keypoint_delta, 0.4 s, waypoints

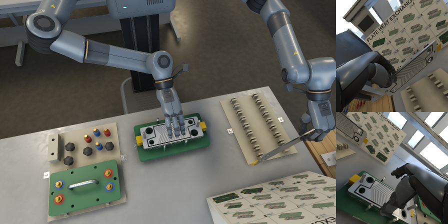R 40 683 375, 10 98 -16, 22 -18 -96, 96, tips 17 -12 121, 29 104 124, 6 108 125, -18 107 121. L 473 641 300, 3 99 -11, -25 11 96, 0, tips 18 -39 123, 24 -55 124, 6 -52 123, -14 -43 56. Base. Camera 803, 1 86 52, 100 -2 0

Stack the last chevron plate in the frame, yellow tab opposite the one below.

R499460579495510423506448447t500499500i500502499m500500500r500500500 L439444491480500520479504520t504474488i499515493m500513492r500500500 B500500500
